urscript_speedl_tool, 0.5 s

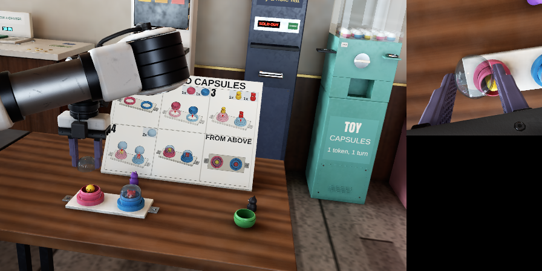R -258 411 881, 1 100 1, 100 -1 -7, 45. Base. Camera 497, 2 35 94, 100 -6 0

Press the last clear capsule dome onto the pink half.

speedl(in_tool([-0.074, 0.038, 0.019, 0.01, 0.00, 0.00]), a=5)
rq_move(166)
set_base([0.000, 0.000, 0.000])
